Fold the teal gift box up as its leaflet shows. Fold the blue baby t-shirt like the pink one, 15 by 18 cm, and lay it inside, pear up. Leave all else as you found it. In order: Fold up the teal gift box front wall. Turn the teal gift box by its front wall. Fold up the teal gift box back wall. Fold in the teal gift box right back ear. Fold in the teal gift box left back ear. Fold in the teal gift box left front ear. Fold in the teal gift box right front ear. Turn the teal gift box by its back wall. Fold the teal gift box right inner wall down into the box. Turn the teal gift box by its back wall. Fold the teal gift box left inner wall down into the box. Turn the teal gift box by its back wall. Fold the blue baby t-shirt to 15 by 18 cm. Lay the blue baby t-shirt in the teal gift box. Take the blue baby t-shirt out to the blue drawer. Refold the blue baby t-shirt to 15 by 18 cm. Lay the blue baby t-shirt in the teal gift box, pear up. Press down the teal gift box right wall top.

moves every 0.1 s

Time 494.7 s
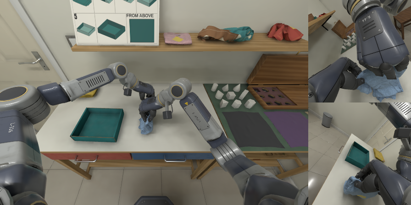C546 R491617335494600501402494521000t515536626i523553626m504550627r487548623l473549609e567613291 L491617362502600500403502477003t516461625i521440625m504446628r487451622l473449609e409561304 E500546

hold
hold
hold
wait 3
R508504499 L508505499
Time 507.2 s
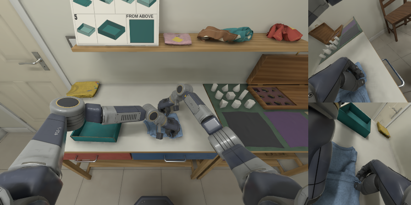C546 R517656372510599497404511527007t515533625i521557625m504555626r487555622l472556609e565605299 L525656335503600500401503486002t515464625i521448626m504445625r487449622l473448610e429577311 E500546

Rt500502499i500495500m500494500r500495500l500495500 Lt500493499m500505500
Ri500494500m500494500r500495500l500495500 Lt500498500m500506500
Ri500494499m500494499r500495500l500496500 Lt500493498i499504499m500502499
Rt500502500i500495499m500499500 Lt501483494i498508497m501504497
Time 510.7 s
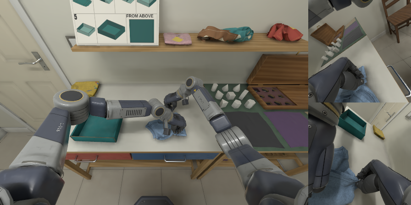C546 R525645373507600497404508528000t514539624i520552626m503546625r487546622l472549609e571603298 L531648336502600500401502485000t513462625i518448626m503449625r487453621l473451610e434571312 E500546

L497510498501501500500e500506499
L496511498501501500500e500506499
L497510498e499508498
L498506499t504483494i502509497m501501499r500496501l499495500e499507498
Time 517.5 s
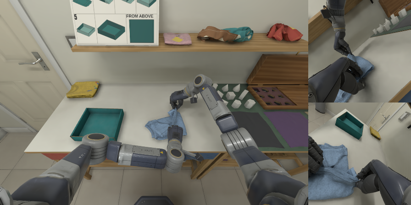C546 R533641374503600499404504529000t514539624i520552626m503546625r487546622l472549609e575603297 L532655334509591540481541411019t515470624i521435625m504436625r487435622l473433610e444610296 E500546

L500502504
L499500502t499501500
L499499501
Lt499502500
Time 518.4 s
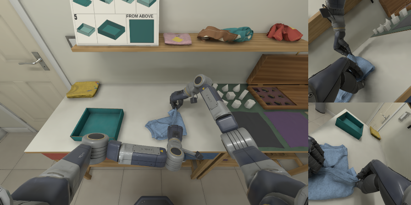C546 R533641374503600499404504529000t514539624i520552626m503546625r487546622l472549609e575603297 L532655335509591540481541411012t515467624i521440625m504441625r487439622l473438609e444609296 E500546

Lt500497500i500505500m500505500r500505500l500505500
Lt500496500i500505500m500505500r500505500l500504500
Lt500496500i500506500m500505500r500505500l500505500
Lt500496500i500506500m500505500r500505500l500505500
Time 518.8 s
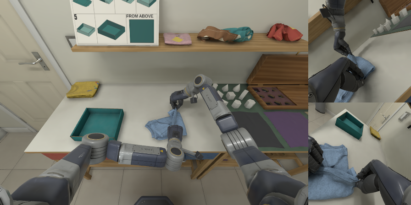C546 R533641374503600499404504529000t514539624i520552626m503546625r487546622l472549609e575603297 L532655335509591540481541411002t515463624i521446626m504447625r487445622l473444609e444609296 E500546

Lt500496500i500506499m500505500r500506500l500505500
Lt500496500i500506498m500505500r500506500l500505500
Lt500495500
Lt500493499
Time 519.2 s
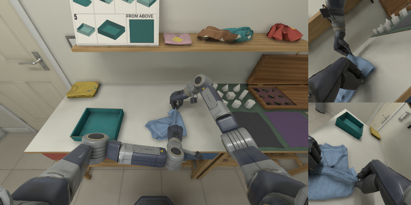C546 R533641374503600499404504529000t514539624i520552626m503546625r487546622l472549609e575603297 L532655335509591540481541411000t515461625i521451625m504451626r487452622l473451609e444609296 E500546

Lt500492499m500503499
Li500502500
Lt501489496i499504498m501505497
Lt501481492i498510496m501507496
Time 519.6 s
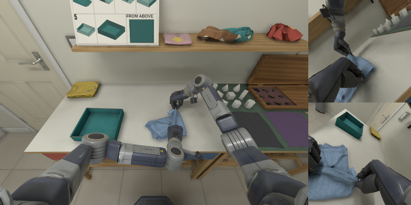C546 R533641374503600499404504529000t514539624i520552626m503546625r487546622l472549609e575603297 L532655335509591540481541411000t515458625i522449626m504452626r487453622l473451609e444609296 E500546

L500498499t502476489i498513494m501508495
L501492498m500506497
L502486498500501500500t503480491e502493506
L503487499498504501500
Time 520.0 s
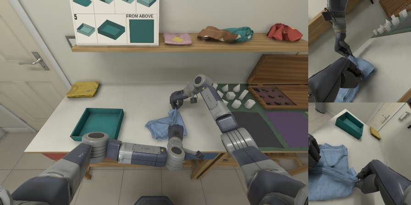C546 R533641374503600499404504529000t514539624i520552626m503546625r487546622l472549609e575603297 L533652335509591540480541411000t514455624i520448626m503455624r487453622l473451609e444608297 E500546

L504491500497506501500
L503493501497507501500m502504498
L503493500497508501500
L503492500498508500500t501496499i500505498m501498500r500498500l500499500
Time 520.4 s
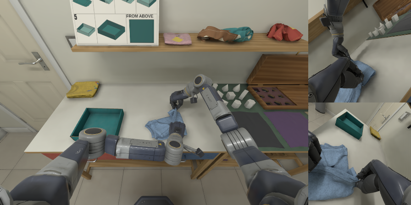C546 R533641374503600499404504529000t514539624i520552626m503546625r487546622l472549609e575603297 L535649335511593534470536412000t515455624i521447626m504455625r487453622l473451609e442605299 E500546

L502493500498506500500m500496500r500496500l500496500
L501496499499504500500t501494498i500507498m500497500
Lt501491496i499508497m500499499
L500500499500500500500t500495498i499506498m500499500
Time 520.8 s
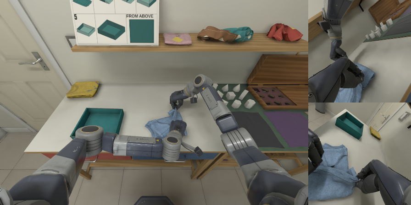C546 R533641374503600499404504529000t514539624i520552626m503546625r487546622l472549609e575603297 L536647335513594532464535413000t516455624i521447626m504452624r487449622l473447609e440603300 E500546

Lt499500500i500504499m499498501
Lt500499499
Lt500499499
Lt500499499
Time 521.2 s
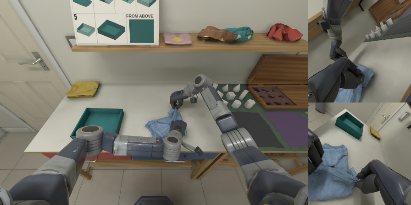C546 R533641374503600499404504529000t514539624i520552626m503546625r487546622l472549609e575603297 L536647335513594532465534413000t515457624i522447626m504450625r487449622l473447609e441604300 E500546

hold
Lt500497499
Lm501501500
hold
hold
Lm500500499
hold
hold
Lt500496499m500501500
hold
hold
Lt500497499
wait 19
R499498498 L496497500500504500500t500498499i499502499m500500499l500499500
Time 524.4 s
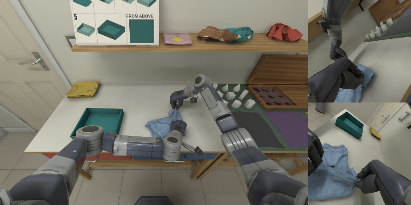C546 R533641374503600499404504529000t514539624i520552626m503546625r487546622l472549609e575603297 L536647335513594532464534413000t515457624i522448626m504450625r487449622l473447609e441604300 E500546

R498496498500499501500 L493494500500509500500t500501500i499500499m500498500r500498500l500498500
R498495498 L492493501501511499500t500506500i500494500m500493500r500494500l500494500
R498495498501499501500 L492493501501512499500t500505500i500496499m500495500r500495500l500495500e478488503
R498495498 L492492501501512499500t500508500i500493500m500492500r500493500l500493500e478485504
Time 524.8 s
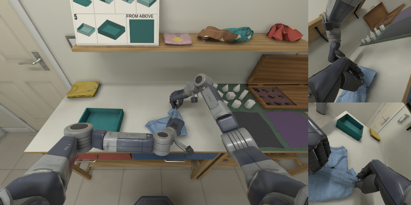C546 R532640373502600499404502528000t514539624i520552626m503546625r487546622l472549609e575603297 L533645336518594530452535420002t515462624i521444626m504445625r487444622l473442609e432600301 E500546

R498495498500499501500 L492492501501512500500t500504501i500497500m500496501l500496500
R498495498500498501500 L492492501500513500500t501505500i500495500m500494500r500494500l500495500
R498495498 L491491502500514499500t501504500i500496500m500496500l500496500
R498495498500499500500 L491493502501514499500t500505500i500495500m500495500r500496500l500495500
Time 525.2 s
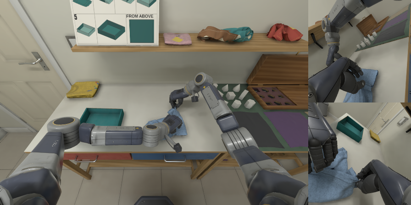C546 R531638373501600500403501526000t514539624i520552626m503546625r487546622l472549609e575602297 L529641337525593527436537433015t515468624i521438625m504438625r487437622l473436609e422593302 E500546

R498494498500499501500 L492494503501514499500r500497500
R498495498500499501500 L493496504501514499500t500504500i500496500m500496500r500496500l500496500
R499496498 L493499506501513498500t500503500m500497500r500496500l500497500
R499497499501499500500 L494502507501513497500t500504500i500495500m500495500r500495500l500496500
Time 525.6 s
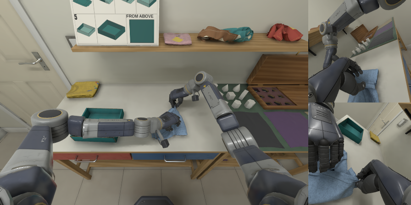C546 R531636373500600500403500525000t514539624i520552626m503546625r487546622l472549609e575602297 L527640339532592522424539448024t515473624i521434625m504433625r487433622l473431609e415584303 E500546

L494503508501514497500t500503500m500497500
L494503508501514498500t500505500i500495500m500496500r500496500l500495500
L495503508501513498500i500497500m500497500
L496503508501513498500t500505500i500496500m500496500r500496500l500496500
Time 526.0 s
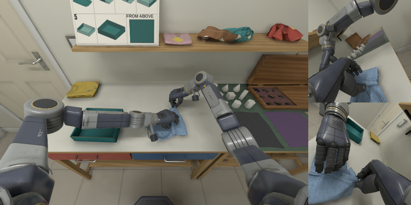C546 R531636373500600500403500524000t514539624i520552626m503546625r487546622l472549609e575602297 L525642343539590516416543465034t515478624i521428625m504429625r487428622l473426609e415574306 E500546

L496503507500512498500m500497500l500497500
L496503507500512498500t500504500i500496500m500496500r501496500l500496500
L496503507501512498500t500503500m500497500
L496503506501511498500t500504500i500497500m500496500r500496500l500497500
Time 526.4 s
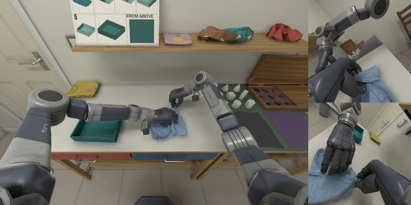C546 R531636373500600500403500524000t514539624i520552626m503546625r487546622l472549609e575602297 L523643346544589510413545482043t515482624i521424625m504424625r488424622l473422609e419568309 E500546

L497503505501509498500
L498501502500506499500
hold
hold
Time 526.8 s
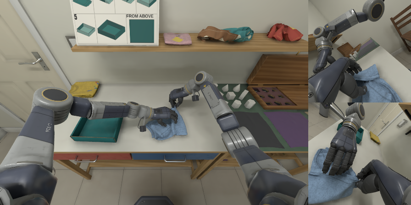C546 R531636373500600500403500524000t514539624i520552626m503546625r487546622l472549609e575602297 L522644347546589506412546488047t514484624i521423625m504422625r487421622l473420609e422567310 E500546

hold
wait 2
L501499500
hold
hold
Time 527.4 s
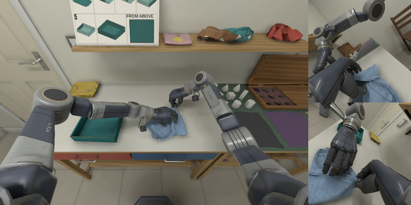C546 R531636373500600500403500524000t514539624i520552626m503546625r487546622l472549609e575602297 L523644347546589506412546488047t514484624i521423625m504422625r487421622l473420609e422567310 E500546

hold
L501501501501500495500t501500500m500501500r500501500
L502502504502500491500t501499500
L502503504502500489500
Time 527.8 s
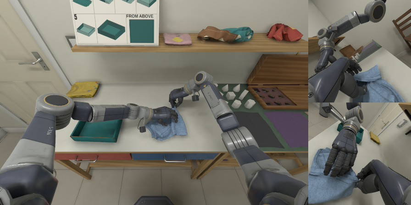C546 R531636373500600500403500524000t514539624i520552626m503546625r487546622l472549609e575602297 L524644349554584508417554489046t515484624i521423625m504423625r487422622l473420609e421572309 E500546

L503502503501500489500t500498500i500501500r500501500l499501500
L504502503501500489500t500499500m500501500
L504502504502500490500
L506503502501500494500
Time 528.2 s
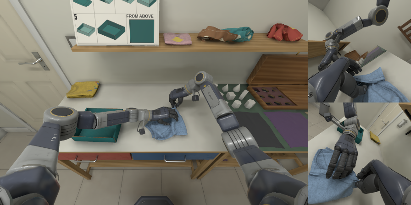C546 R531636373500600500403500524000t514539624i520552626m503546625r487546622l472549609e575602297 L526645351566575509426566490044t515483624i521424625m504424625r487423622l472421609e421584306 E500546

L509503501
L511502500
L511503500
L511502500
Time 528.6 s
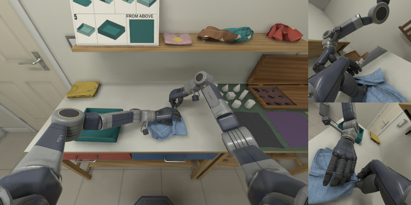C546 R531636373500600500403500524000t514539624i520552626m503546625r487546622l472549609e575602297 L531647351566574509426567490044t515483624i521424625m504424625r487423622l472421609e426586306 E500546

L511500499
L512500499
L511500499
L507497497
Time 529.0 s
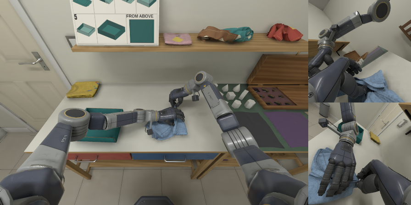C546 R531636373500600500403500524000t514539624i520552626m503546625r487546622l472549609e575602297 L536647351566574509426567490044t515483624i521424625m504424625r487423622l472421609e430587307 E500546

L503494495
L501493495
L501493495
L501495493
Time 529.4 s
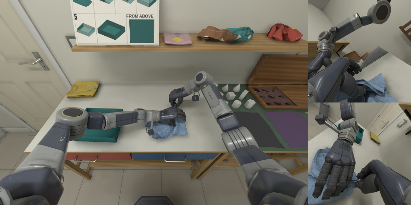C546 R531636373500600500403500524000t514539624i520552626m503546625r487546622l472549609e575602297 L537644350566575509426567490044t515483624i521424625m504424625r487423622l472421609e429586307 E500546

L501496491
L501497490
L502497490
L502497490
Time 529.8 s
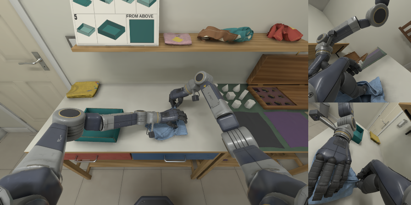C546 R531636373500600500403500524000t514539624i520552626m503546625r487546622l472549609e575602297 L537643346566574509426567490044t515483624i521424625m504424625r487423622l472421609e426587306 E500546

L501498491
L500499491
L500499492
L500499494
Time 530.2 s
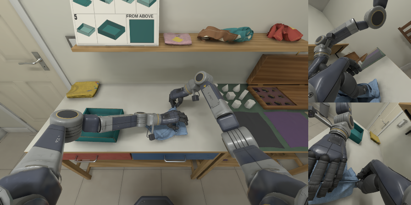C546 R531636373500600500403500524000t514539624i520552626m503546625r487546622l472549609e575602297 L538643343566574509426567490044t515483624i521424625m504424625r487423622l472421609e425587305 E500546

hold
hold
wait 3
L500500499499500506500i500501500r500503500l500503500
L500501499499500511500t500495500i500503500m500502500r500507500l500506500
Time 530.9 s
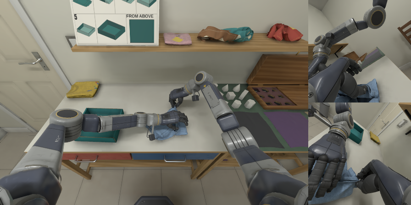C546 R531636373500600500403500524000t514539624i520552626m503546625r487546622l472549609e576602297 L538643342563577508424564489044t515483624i521424625m504424625r487424622l472422609e425585306 E500546

L501501500499501513500t500498500r500502500l500502500
L500502500498501514500t500495499i500503499r500504500l500504500
L500501499498501514500t500499500i500501500m500502500r500499500l500499500
L500502499499501513500t500495500i500503500r500504500l500504500
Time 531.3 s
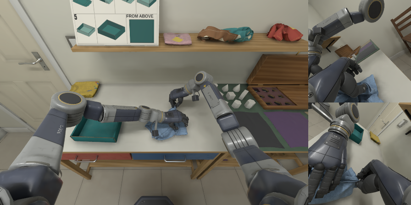C546 R531636373500600500403500524000t514539624i520552626m503546625r487546622l472549609e575602297 L537645342547588506412547489036t515478624i521427625m504426625r487428622l472427609e431571312 E500546

L500503500499500512500t500500501i500501501m500502500r500499500l500499500
L500504500499500511500t500495500i500502500m500502500r500504500l500504500
L500504500499501511500t499500500m500502500r500499500l500499500
L500504499499501511500t500499500i500502500m500503500r500501500l500501500
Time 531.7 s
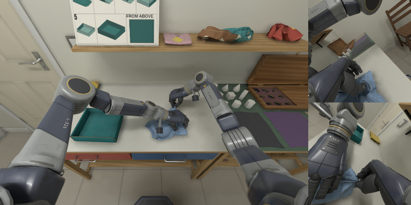C546 R531636373500600500403500524000t514539624i520552626m503546625r487546622l472549609e575602297 L537647343532594504406533489032t515475624i521429625m504428625r487430622l472428609e442559314 E500546

L500504499499501511500t500501500m500502500
L500505499499501510500i500501500m500501500r500502500l500502500e525485498
L500506499499500506500t500499500i500501500m500501500r500501500l500501500e513498499
L499507499e503506500
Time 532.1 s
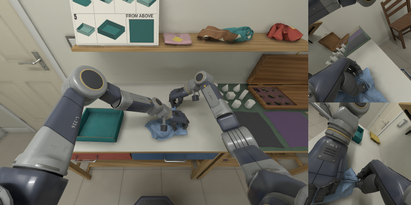C546 R531636373500600500403500524000t514539624i520552626m503546625r487546622l472549609e575602297 L536650343517599502402517490030t515476624i521431625m504431625r487431622l472429609e451552314 E500546

L499504499e500508501
hold
hold
hold
hold
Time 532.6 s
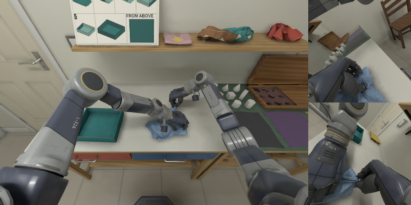C546 R531636373500600500403500524000t514539624i520552626m503546625r487546622l472549609e575602297 L536651342517599502402517490028t515475624i521431626m504431625r487431622l472429609e451554314 E500546

hold
hold
L498499499
hold
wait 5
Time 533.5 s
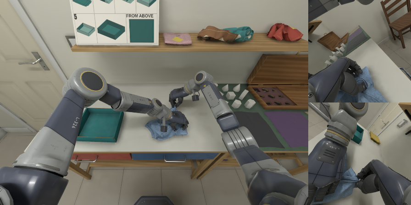C546 R531636373500600500403500524000t514539624i520552626m503546625r487546622l472549609e575602297 L536651342517599502402517490028t515475624i521431626m504431625r487431622l472429609e451554314 E500546

L497500499
L494500498t500496500i500505500m500504500r500505500l500505500
L495500498t500495500i500506500m500505500r500506500
Lt500495500i500506500m500505500r500506500l500506500
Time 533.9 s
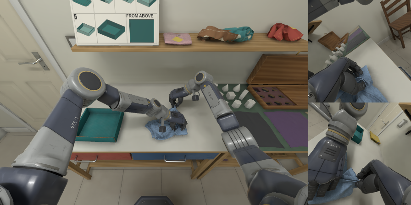C546 R531636373500600500403500524000t514539624i520552626m503546625r487546622l472549609e575602297 L535651342517598502402517490020t515471624i521436626m504435625r487436622l472433609e449554314 E500546

Lt500496500i500506500m500505500r500506500l500506500
Lt500496500i500506500m500505500r500506500l500506500
Lt500496500i500506500m500505500r500506500l500506500
Lt500495500i500506500m500505500r500506500l500506500
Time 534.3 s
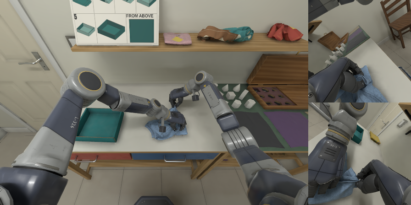C546 R531636373500600500403500524000t514539624i520552626m503546625r487546622l472549609e575602297 L535651342517599502402517490010t516467624i521442626m504441625r487442622l472440609e449554314 E500546

Lt499495500i500506500m500505500r500506500l501506500
Lt499495500i500507499m500505500r500506500l501506500
Lt500495500i500507499m500505500r500506499l500506500
Lt500494500i500506499m500505500r500505499l500505500
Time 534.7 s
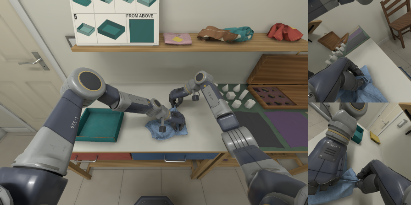C546 R531636373500600500403500524000t514539624i520552626m503546625r487546622l472549609e575602297 L535651342517599502402517490000t515463625i522448626m504447626r487451622l472448610e449554314 E500546

Lt500493500m500506500
Li499503499m500504499
Lt501486495i499507497m500503498
Lt503477492i498512496m500505497
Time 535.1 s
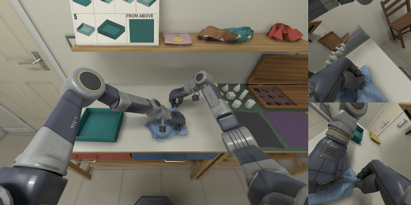C546 R531636373500600500403500524000t514539624i520552626m503546625r487546622l472549609e575602297 L535651342517599502402517490000t514463626i522450625m504450626r487453621l473451610e449554314 E500546

Lt504471488i498515493m501507496
hold
Lt504473489
hold
hold
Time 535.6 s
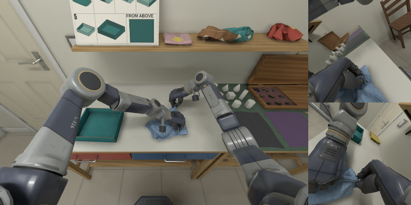C546 R531636373500600500403500524000t514539624i520552626m503546625r487546622l472549609e575602297 L535651342517599502402517490000t514461626i521449626m505450626r487453621l473451610e449554314 E500546

R504499499 L501494498500500501500
R509499499500501500500 L503488497
R511499499 L505485497500500502500e507489499
R511500499 L507486497500500502500e507489498
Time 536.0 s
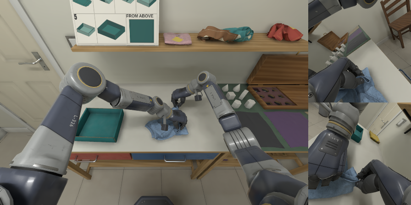C546 R534636373500600500403500525000t514539624i520552626m503546625r487546622l472549609e577602297 L536647342515599501402515490000t514461626i521449626m505450626r487453621l473451610e451550314 E500546

R511500500500501500500 L508486497e507493499
R512500500 L509488498500500501500e507493498
R512500500500501501500 L512488498e509497499
R513501499 L513489497e509498499
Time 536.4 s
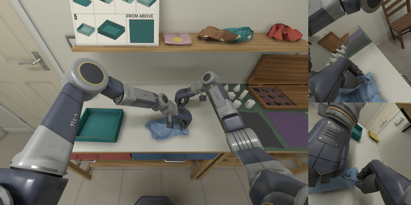C546 R540636373499600500404499526000t514539624i520552626m503546625r487546622l472549609e579601296 L541642341514599501401514490000t514461626i521449626m505450626r487453621l473451610e454546313 E500546

R513502499 L514491497e509500499
R512502499501500501500 L514493498e510502499
R511501500501501501500 L514496499500499500500e510504499
R511502500500501501500 L514497499
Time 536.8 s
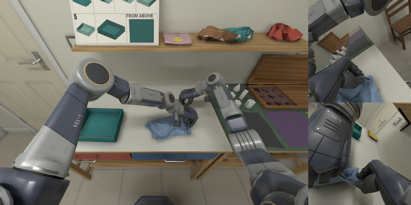C546 R546637374498600501404497527000t514539624i520552626m503546625r487546622l472549609e580602295 L548639341513599501402514489000t514461626i521449626m505450626r487453621l473451610e458546312 E500546

R510501500 L513498498
R509501499500500501500 L512499498501499499500
L507499499
hold
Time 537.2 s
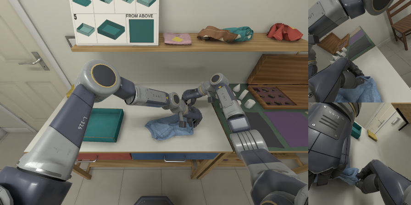C546 R549638374496600501404496527000t514539624i520552626m503546625r487546622l472549609e581601295 L552639340514599502402514488000t514461626i521449626m505450626r487453621l473451610e462546312 E500546

L499499499500500500500
R499499499
hold
hold
hold
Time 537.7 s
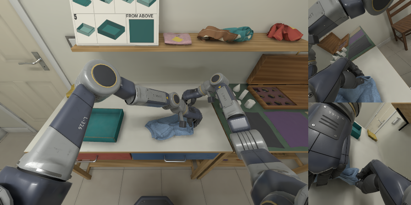C546 R549638374496600501404496527000t514539624i520552626m503546625r487546622l472549609e582601295 L552639340514599502402514488000t514461626i521449626m505450626r487453621l473451610e463546312 E500546

R504501499 L504501499500499500500e503505500
R509503499500500499500 L509503499e506510500
R511505499 L511504499500498500500e510509499
R512505498500500498500 L512504499e512508498
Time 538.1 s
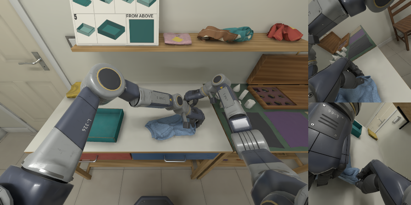C546 R553640374497600500404497527000t514539624i520552626m503546625r487546622l472549609e582601294 L556640341514599502402514486000t514461626i521449626m505450626r487453621l473451610e465549311 E500546

R512505498 L513505499500498500500e510511498
R512506499500500498500 L513506498500498500500e509513498
R512506499 L512506499501497500500
R512507499499500498500 L513506499501497499500
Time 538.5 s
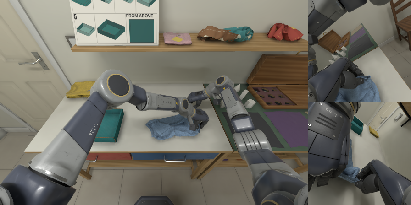C546 R559643374500600500404500527000t514539624i520552626m503546625r487546622l472549609e584600294 L563643341513599503403514482000t514461626i521449626m505450626r487453621l473451610e470553310 E500546

R513508498 L513507499
R512508498500500498500 L512509498500498499500e509518498
R512509498 L512509498500497499500
R511509499500500498500 L511509499
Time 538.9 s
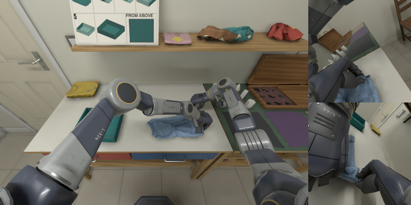C546 R565647374502600499404502528000t514539624i520552626m503546625r487546622l472549609e585599294 L568647340515599503403515479000t514461626i521449626m505450626r487453621l473451610e475558309 E500546

R511508499 L512508499501498499500
R510508498499500498500 L511508499501498499500
R510508498 L511508499501498499500
R509508498500500498500 L510507499500498499500e508518495
